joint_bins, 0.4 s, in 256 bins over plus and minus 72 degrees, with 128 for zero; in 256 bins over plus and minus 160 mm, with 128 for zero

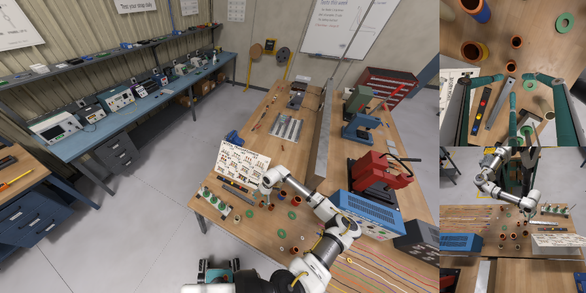R joints 71 62 -77 98 -99 87 74, 491 -303 123, 0 0 -100, -77 64 0, 48, tips 0 -30 200, 27 15 200, -26 15 200. Torso joints 491. Base. Camera 56 -12 1136, 68 -1 -73, -2 -100 -1

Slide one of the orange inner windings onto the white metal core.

127 129 126 126 128 125 125 70 128 128 128 128 128 128 128 128 128 128 128 128 128
